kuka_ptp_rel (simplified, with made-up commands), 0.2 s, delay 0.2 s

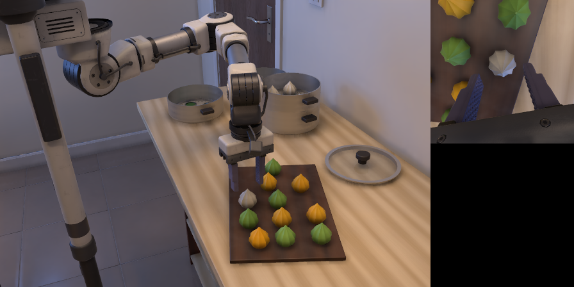R joints -14 94 93 127 89 85 -21, 488 -294 78, 0 0 -100, -100 4 0, 52. Torso joints 665. Base. Camera 94 -1033 644, 35 80 -48, 90 -43 -6

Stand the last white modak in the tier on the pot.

PTP_REL {A1 0.00, A2 -1.94, A3 2.17, A4 -0.30, A5 2.86, A6 -0.60, A7 0.05}
SET_torso({t1 1.3})
